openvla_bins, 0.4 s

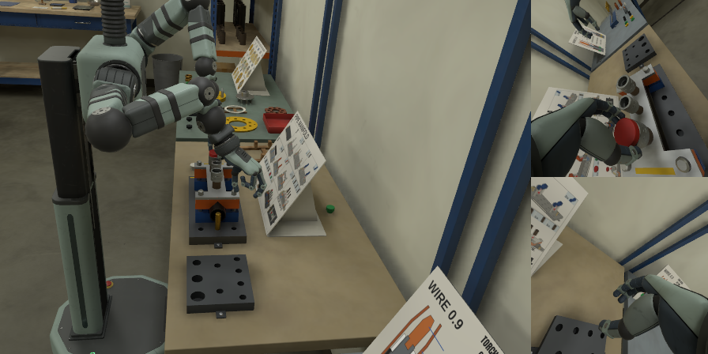R -47 34 1133, -9 88 46, 95 21 -21, 40, tips 13 13 105, 20 66 106, 6 65 105, -9 34 55. L -161 -79 1464, -16 83 53, -61 -50 61, 47, tips 12 -8 104, 20 -68 105, 6 -68 105, -8 -35 48. Base. Camera 808, 8 -88 -46

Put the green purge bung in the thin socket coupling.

128 128 128 128 128 128 128 128 128 128 128 128 128 128 128 128 128 128 128 129 117 122 128 128 128 156 128 127 128 128 128 128 128 129 128 128 129 131 128 128 128
